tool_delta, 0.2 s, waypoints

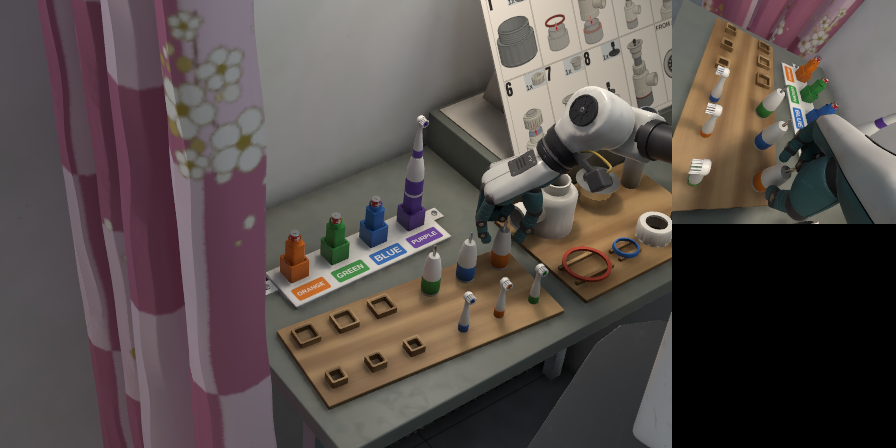R 278 1063 1195, 0 100 0, -100 -1 -7, 18, tips 15 24 124, 15 70 126, 7 44 74, -10 40 66, -21 39 60. Base. Camera 1930, 2 66 75, 100 -4 0

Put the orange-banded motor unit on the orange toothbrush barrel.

R500500500500500500494t500504500i500494500m500500500r500500500l500500500 B500500500
